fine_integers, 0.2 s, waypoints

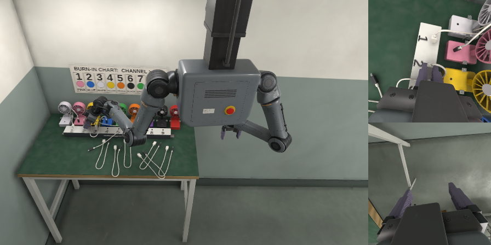R 219 -234 26, 0 0 -100, 0 -100 0, 94. L 358 666 61, 7 53 -85, 99 -12 1, 15. Base. Camera -945 324 1133, 76 -16 -63, -15 -99 7
21898,-23443,2582,-31409,9,-16,9400,35820,66618,6128,-20299,-18063,-5922,1481,0,0,0

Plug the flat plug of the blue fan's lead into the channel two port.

21896,-23470,2635,-31410,4,-17,9400,35906,66587,6283,-20356,-18084,-5893,0,3,-9,2
